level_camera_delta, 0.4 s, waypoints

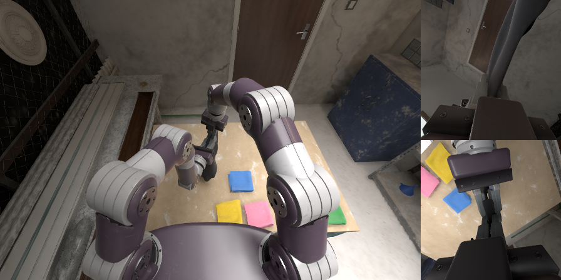R 7 603 500, -10 99 4, -91 -10 41, 8. L 6 638 507, 41 0 91, -89 21 40, 17. Base. Head 0 52. Camera 1802, 0 79 62, 100 0 0

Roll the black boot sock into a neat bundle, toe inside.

R500500500500500500499 L499500501500500500490
